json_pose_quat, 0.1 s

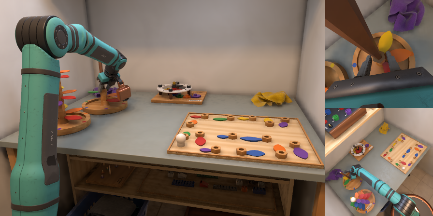R 861 121 110, 35 54 -77, 85 -53 1, 42. Base. Camera -456 -512 456, 93 22 -31, 21 -98 -4
{"arm": {"position": [0.861, 0.121, 0.110], "rotation": [0.162, -0.823, -0.455, -0.300], "gripper": 0.042}, "base": [0.000, 0.000, 0.000]}

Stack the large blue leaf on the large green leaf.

{"arm": {"position": [0.851, 0.106, 0.114]}}
